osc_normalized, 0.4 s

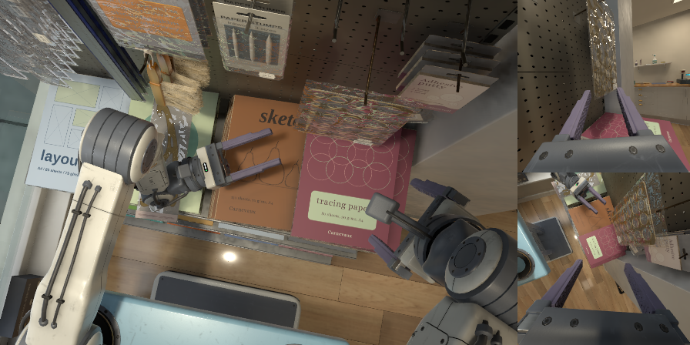R 568 -251 575, 27 11 -96, 89 -42 20, 80. L 682 -67 294, 45 -86 25, -89 -46 2, 49. Camera 487 -83 1212, 15 3 -99, 19 -98 0

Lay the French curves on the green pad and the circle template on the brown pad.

[0.000, 0.000, 0.000, 0.000, 0.000, 0.000, -1.00, 0.015, -0.010, 0.000, 0.002, -0.007, -0.004, -0.21]
